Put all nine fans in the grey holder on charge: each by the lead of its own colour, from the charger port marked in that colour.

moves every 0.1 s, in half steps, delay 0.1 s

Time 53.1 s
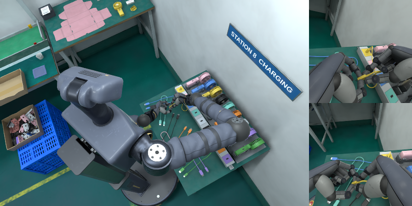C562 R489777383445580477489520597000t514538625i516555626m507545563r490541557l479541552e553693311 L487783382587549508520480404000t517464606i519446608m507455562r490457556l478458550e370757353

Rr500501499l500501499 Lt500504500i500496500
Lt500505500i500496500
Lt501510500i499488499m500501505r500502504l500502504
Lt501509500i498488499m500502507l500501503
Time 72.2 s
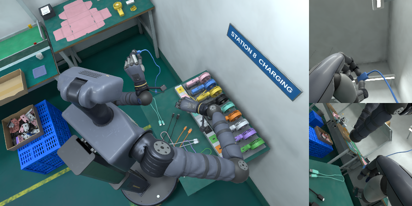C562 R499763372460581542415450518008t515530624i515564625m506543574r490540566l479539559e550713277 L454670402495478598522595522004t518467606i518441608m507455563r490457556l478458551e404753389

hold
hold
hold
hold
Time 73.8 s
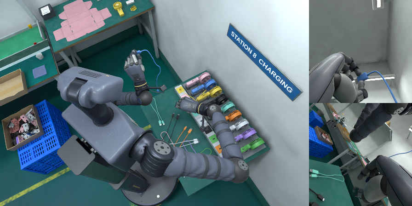C562 R499763372460581542415450518008t515530624i515564625m506543574r490540566l479539559e550713277 L454670402495478598522595522004t518467606i518440608m507455563r490457556l478458551e404753389

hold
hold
R518500510 L507504494
R536500517 L512510488
R545500523 L517518485
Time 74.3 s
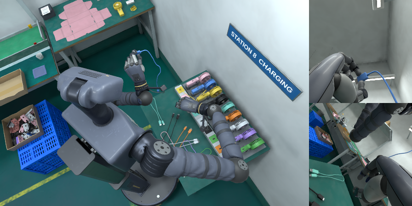C562 R501763373460581542415450518008t515530624i515564625m506543574r490540566l479539559e550714277 L455670401495478598522595522004t518467606i518440608m507455563r490457556l478458551e404753388

R545500523 L518526484
R539500521e504494521 L520536482
R532500516 L519542480
R520498508 L519546480t500495497i502508495
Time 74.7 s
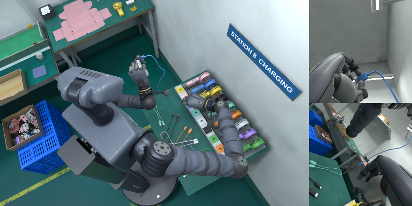C562 R510763378460581542416449518008t515530624i515564625m506543574r490540566l479539559e551714282 L459676398495478597522595522004t518467606i518440608m507455563r490457556l478458551e405754386

L519548480
R500500500 L518548484
L514546486
L511540489
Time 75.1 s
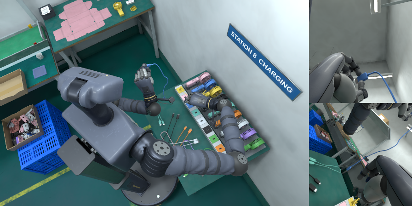C562 R513763379460581542415450517008t515530624i515564625m506543574r490540566l479539559e551713283 L463687394495478597522595522004t518467606i519440608m507455563r490457556l478458551e404756382

L510534491
L507526494
L504522495
L503526499496502498500
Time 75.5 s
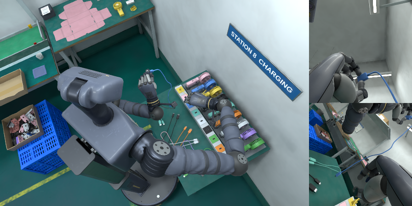C562 R513763379460581542415450518008t515530624i515564625m506543574r490540566l479539559e551713283 L465694392495478597522595522004t518467606i519440608m507455563r490457556l478458551e403756380

L502532501494504500500
L503544499490508498500
L506556496484512496500
L511564494480518496500
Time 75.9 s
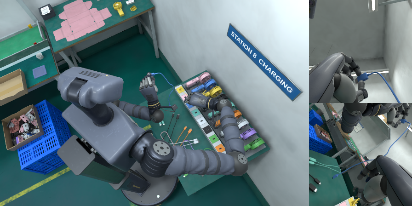C562 R513763379460581542415450518008t515530624i515564625m506543574r490540566l479539559e551713283 L466702392498483598523596517004t518467606i519440608m507455563r490457556l478458551e401757378

L517566490476522494500
L520560489474522494500e487508458
L522554488474522494500t500493497i501510495e485508453
L523548486474524494500t500495498i501508496
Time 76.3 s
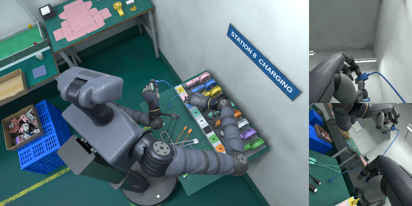C562 R513763379460581542415450518008t515530624i515564625m506543574r490540566l479539559e551713283 L470717390513499599528596498004t518467606i519440608m507455563r490457556l478458551e398759372

L526544485472524495500
L527540483472524495500i502508495
L527538481474524494500
L528536479474524494500
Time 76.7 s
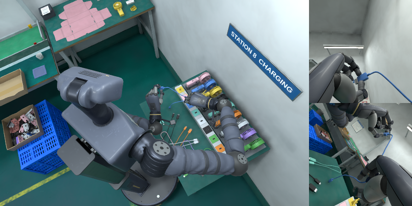C562 R513763379460581542415450518008t515530624i515564625m506543574r490540566l479539559e551713283 L476727386530517594530591473004t518467606i519441608m507455563r490457556l478458551e397759366

L530534480474524494500
L531534478474524494500
L530536476472522495500
L531536472472524495500
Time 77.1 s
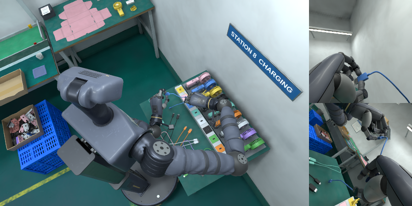C562 R513763379460581542415450518008t515530624i515564625m506543574r490540566l479539559e551713283 L484736381548532582528583451004t518467606i519441608m507455563r490457556l478458551e396760363

L534536471474524494500
L534538466474524494500
L536540461474522494500e508500501
L534542460478520495500e514500504
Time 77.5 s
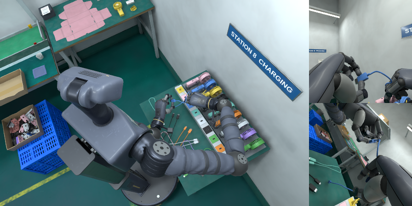C562 R513763379460581542415450518008t515530624i515564625m506543574r490540566l479539559e551713283 L492745374562545564521569431004t518467606i519441608m507455563r490457556l478458551e396760360

L528538464484516498500t500494497i501509495e508500497
L516522478490510498500i501508496
L504506491
Lt500495497
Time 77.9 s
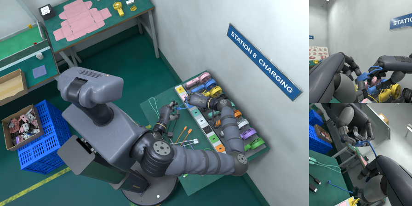C562 R513763379460581542415450518008t515530624i515564625m506543574r490540566l479539559e551713283 L498753366571550550514560421005t518467606i518441608m507455563r490457556l478458551e398760359

hold
L499500502
hold
hold
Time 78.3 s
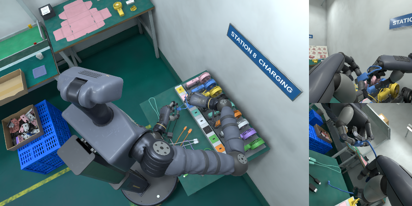C562 R513763379460581542415450518008t515530624i515564625m506543574r490540566l479539559e551713283 L498753366571550550514559421004t518467606i519441608m507455563r490457556l478458551e398760359

L499500502
hold
hold
hold
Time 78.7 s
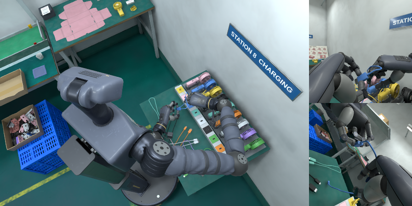C562 R513763379460581542415450518008t515530624i515564625m506543574r490540566l479539559e551713283 L498753366571550550514559421004t518467606i519441608m507455563r490457556l478458551e398760359

hold
hold
hold
R486502512494496500500 L495516507498500499500
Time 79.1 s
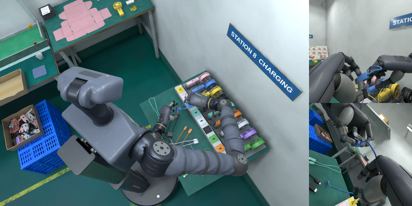C562 R513763379460581542415450518008t515530624i515564625m506543574r490540566l479539559e551713283 L498753366571550550514559421004t518467606i519441608m507455563r490457556l478458551e398760359

R473504523487490501500 L490532513493500497500
R470502531484488502500 L484542522481502494500
R472500531482488501500 L481544529470504489500
R473498528481486499500 L479542530466506488500
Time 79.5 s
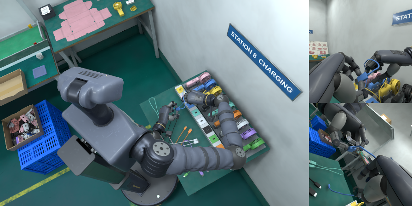C562 R508764383457584533415450516008t515530624i515564625m506543574r490540566l479539559e550714291 L496759369572552546515553417004t518467606i519441608m507455563r490457556l478458551e394760361

R475498524481486499500 L479540528466506488500
R475498524482486501500 L480538526466506488500
R477498525482486501500e486490566 L479538528466504488500e459494531
R475500524480486500500e483488567 L481536529468504489500e460492533
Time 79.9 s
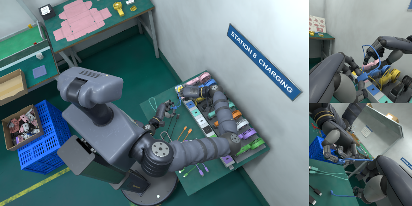C562 R502764388454587516413452514008t515530624i515564625m506543574r490540566l479539559e548713305 L492768374579554529515529405004t518467606i519441608m507455563r490457556l478458551e384759366

R475502524480486500500 L481534529468504489500e461488531
R473506523482486501500 L482532527466506488500
R472510521483486499500 L482530527466506488500
R472516516487490499500 L483528525465506490500
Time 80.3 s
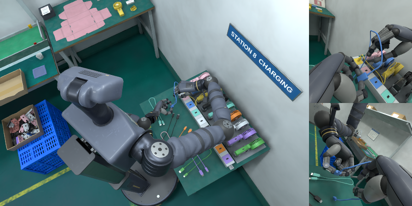C562 R497764392453588498412453512008t515530624i515564625m506543574r490540566l479539559e543711319 L488776380585552512513502401004t518467606i519441608m507455563r490457556l478458551e375757373

R474522511493494501500 L484526524465504490500
R479524504 L488520523468504489500
R485520500 L494512519472504490500
R492512499 L497504512483504495500
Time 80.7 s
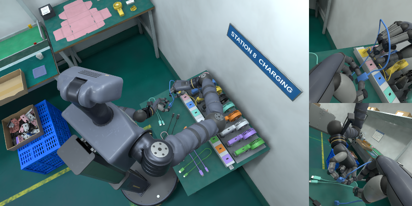C562 R491769395453588490412454510008t515530624i515564625m506543574r490540566l479539559e537714327 L485781385589545496508476403004t518467606i519441608m507455563r490457556l478458551e367753379

R498504499 L498500504494502498500
hold
hold
R500500500
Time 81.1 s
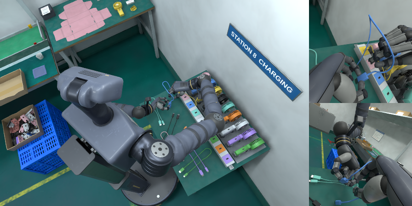C562 R490770394453588490412454510008t515530624i515564625m506543574r490540566l479539559e536715327 L485781386590542491506468405004t518467606i519441608m507455563r490457556l478458551e365752381

R500500500498500499500
hold
L501500498
hold
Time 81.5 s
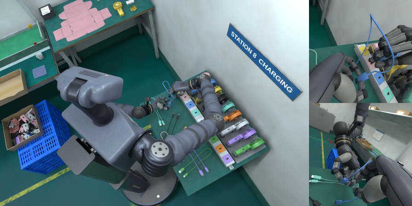C562 R490770394453588489412454510008t515530624i515564625m506543574r490540566l479539559e536715327 L485781386590542492506468405004t518467606i519441608m507455563r490457556l478458551e365752381

hold
hold
R495504485501504498500
R491508470501506498500
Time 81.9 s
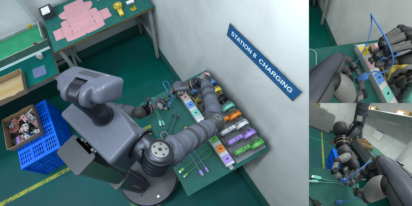C562 R490770394453588489412454510008t515530624i515564625m506543574r490540566l479539559e536715327 L485781386590542492506468405004t518467606i519441608m507455563r490457556l478458551e365752381

R488516467500506500500e518506466
R485522474
R485524485
R488520493
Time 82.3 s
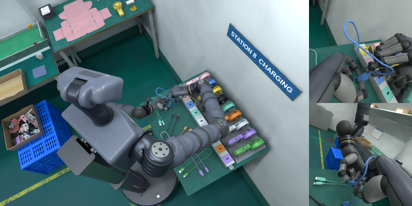C562 R487773388453588491412454513008t515530624i515564625m506543574r490540566l479539559e539716320 L485781386590542492506468405004t518467606i519441608m507455563r490457556l478458551e365752381

hold
R499502497
Lt501493497
hold
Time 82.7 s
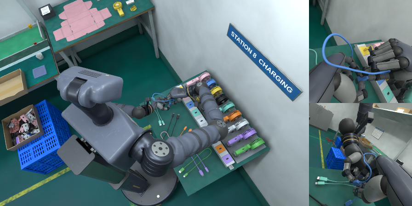C562 R486776387453588491412454513008t515530624i515564625m506543574r490540566l479539559e539718320 L485782386590542492506468405004t518467606i519441608m507455563r490457556l478458551e365752381

Rt500504500i500496500
Rt500505500i500495500
Rt500505500i500495500
Rt501505500i501495500
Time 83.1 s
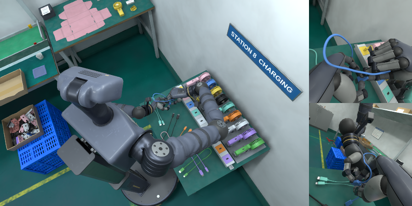C562 R486776387453588491412454513004t515533624i515561626m506543574r490540566l479539559e539718320 L485781386590542492506468405004t518467606i519441608m507455563r490457556l478458551e365752381

Rt501504500i501495500
Rt500505500i500497500
Rt500504499i500495499
Rt501510497i502488496m500500498r500500498l500501499
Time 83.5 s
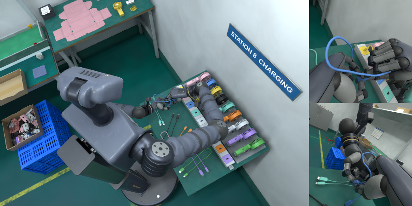C562 R486776387453588491412454513000t515537625i516557626m506543574r490540566l479539559e539718320 L485782386590542492506468405004t518467606i519441608m507455563r490457556l478458551e365752381

Rt501515495i503483494m500500497r500500497l500500497
Rt501515495i503483494m500500497r500500497l501500497
Rm500500497r500500497l501501497
Rm500500497r500500497
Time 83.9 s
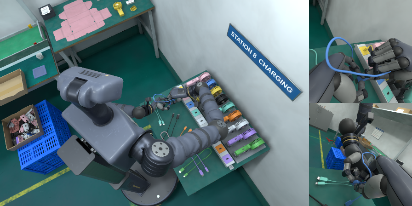C562 R486776387453588491412454513000t515538625i516556626m506543571r490540563l479539556e539718320 L485782386590542492506468405004t518467606i519441608m507455563r490457556l478458551e365752381

Rm500500497r500500497l500500498
Rm500500497r500500497l500500498
hold
Rm500500497r500501498l500501498
Lt500496498i500505497m500500502r500501502l500501501
Rm500500497r499501498 Lt500502500i500497499m500500506r500502506l501502505
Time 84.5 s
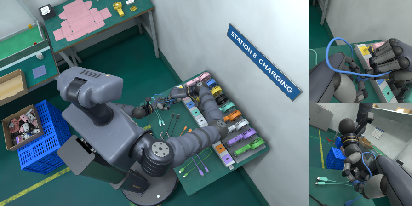C562 R486776387453588491412454513000t515538625i516556626m506544566r490541558l479540552e539718320 L485782386590542492506468405005t518467606i519441608m507455563r490457556l478458551e365752381

Lt500506500i499493499m500501510
Rm500501498r500501499l500501499 Lt500507501i499492500m500501508l501501506
Lt500504500m500501505r500500502l500501504
Lr500500502
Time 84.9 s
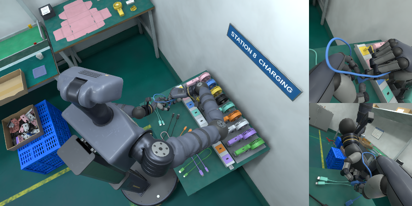C562 R486776387453588491412454513000t514538625i516555626m507544563r490542556l478541551e539718320 L485781386590542492506468405014t518474607i517433608m507456573r490459562l479461558e365752381

Rt502516495r499502499 Lr500500502
L498500499r500500502l500500501e496504490
L487502499r500500502e483502478
L474504500e469496472
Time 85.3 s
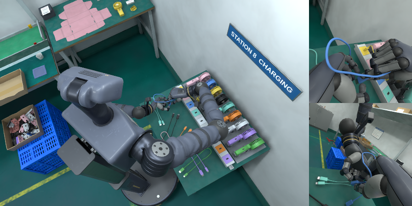C562 R486776387453588491412454513000t514538625i516556626m507545563r490543556l478542551e539718320 L485782386590542492506468405015t518474606i517432608m507457574r490460565l478461560e365752380

L461504501e457490469
R500498500 L450500501e448484469
R508488501499504497500 L441490501
R518478503500510494500 L437482500
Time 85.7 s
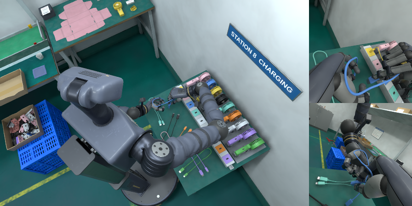C562 R486776387453588491412455514000t515538625i516556626m507545563r489543556l478542551e539718320 L475782386590542491506468405015t518474606i517432608m507457574r490460565l478461560e356750374

R527478503501520487500 L442480499e443466491
R530484502501526483500 L450482501e450470479
R530490502501530483500 L472490499
R527494503501532483500 L492496499
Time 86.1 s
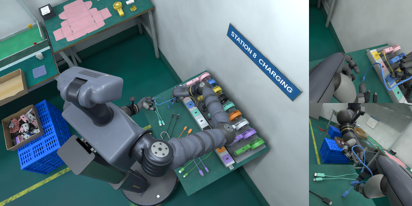C562 R492772388462592498411464528000t514538625i516556626m507545563r489543556l478542551e545713314 L463778386590542491506468405015t518474606i517432608m507457574r490460565l478461560e343743372

R527498503499532482500e527466466
R527500503500532480500
R527500503501532481500
R525502502501530483500 L500500500
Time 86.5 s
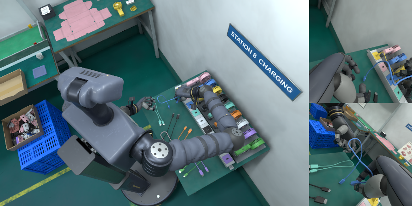C562 R499772389476597506416476549000t514538625i516556626m507545563r489543556l478542551e550706306 L463778386590542492506468405015t518474606i517432608m507457574r490460565l478461560e342742371

R525504502501530483500
R525506502501532481500
R524508504500532480500
R526508505500530480500
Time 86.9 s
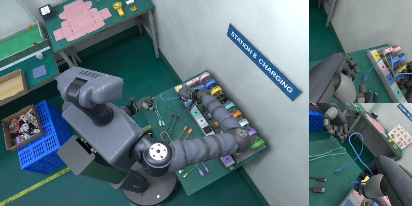C562 R505773390491599511428486568000t515538625i516556626m507545563r489543556l478542551e554699302 L463778386590542492506468405015t518474606i517432608m507457574r490460565l478461560e342742371

R525510502501530483500
R525512502501530483500e502488501
R526516505499532482500e498524490
R530522506499532482500e495544487
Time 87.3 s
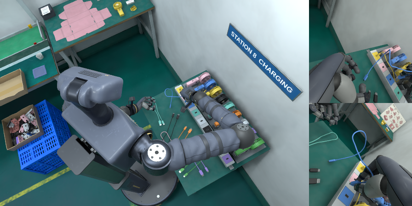C562 R511775391507599511443495582000t515538625i516556626m507545563r489543556l478542551e555691304 L463778386590542492506468405015t518474606i517432608m507457574r490460565l478461560e342742371

R531526509502526486500e492542492
R525528508502516490500e492536492
R515518506500508494500e494520498
hold
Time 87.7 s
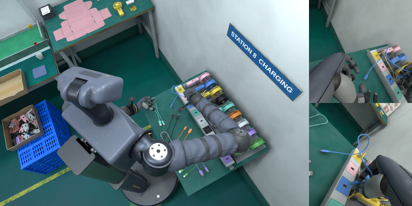C562 R517781392518598509457500590000t515538625i516556626m507545563r489543556l478542551e554699302 L463778386590542492506468405015t518474606i517432608m507457574r490460565l478461560e342742371

R500500500
hold
hold
hold
